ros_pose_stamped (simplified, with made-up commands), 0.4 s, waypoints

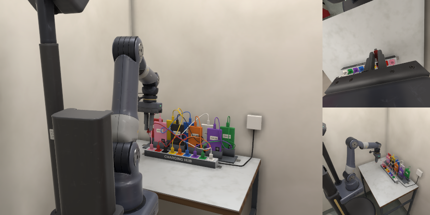R 451 29 191, -15 2 -99, 17 98 -1, 12. Base. Camera -804 -391 590, 94 27 -22, 27 -96 -1
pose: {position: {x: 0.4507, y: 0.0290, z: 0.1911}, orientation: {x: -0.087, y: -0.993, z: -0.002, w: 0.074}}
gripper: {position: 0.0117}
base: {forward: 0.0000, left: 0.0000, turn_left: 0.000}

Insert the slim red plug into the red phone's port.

pose: {position: {x: 0.5186, y: 0.0838, z: 0.2300}, orientation: {x: -0.088, y: -0.990, z: 0.014, w: -0.113}}
gripper: {position: 0.0000}
base: {forward: -0.0001, left: -0.0001, turn_left: 0.000}
